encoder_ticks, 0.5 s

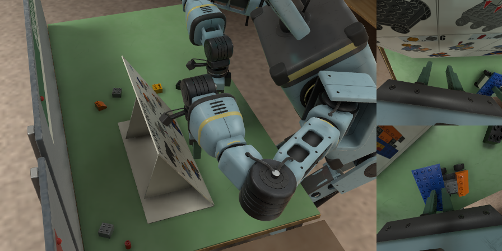R joints 136 21 -100 130 -85 78 -67, 335 -49 75, 0 0 -100, -11 -99 0, 14. L joints 130 53 -85 126 -81 95 -107, 418 215 132, 0 -1 -100, -1 -100 1, 36. Torso joints 306. Base. Camera 496 1019 981, -5 -73 -69, -100 6 1
3596,2292,905,3527,1085,2937,1286,14,3523,2654,1078,3480,1125,3130,826,36,306,0,0,2048

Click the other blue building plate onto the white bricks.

3594,2291,894,3527,1080,2931,1286,14,3522,2654,1077,3479,1124,3130,826,36,306,0,0,2048
